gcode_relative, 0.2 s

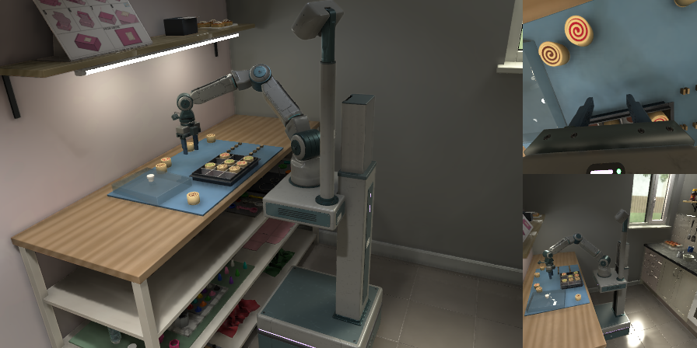R 613 61 100, -1 1 -100, -15 -99 -1, 60. Base. Camera -559 1552 781, 44 -80 -40, -89 -46 -6

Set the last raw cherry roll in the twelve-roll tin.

G91 G1 X45.5 Y11.0 Z0.1 A0.0 B0.1 C-1.2 S59.6
